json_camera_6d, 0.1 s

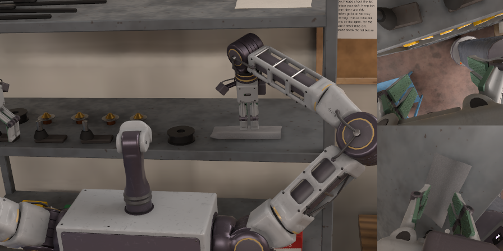R 171 -23 1771, 10 73 68, -7 68 -73, 52. L -536 34 1728, 7 92 38, 98 1 -20, 112. Camera 2063, -7 -92 -39
{"right": {"position": [0.171, -0.023, 1.771], "rotation": [0.992, -0.029, -0.122, -0.070, 0.683, -0.727], "gripper": 0.052}, "left": {"position": [-0.536, 0.034, 1.728], "rotation": [0.185, -0.389, 0.902, 0.980, 0.010, -0.196], "gripper": 0.112}}

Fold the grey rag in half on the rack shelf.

{"right": {"position": [0.166, -0.015, 1.725], "rotation": [0.992, -0.028, -0.122, -0.067, 0.707, -0.704], "gripper": 0.058}, "left": {"position": [-0.536, 0.034, 1.728], "rotation": [0.185, -0.390, 0.902, 0.981, 0.011, -0.196], "gripper": 0.112}}
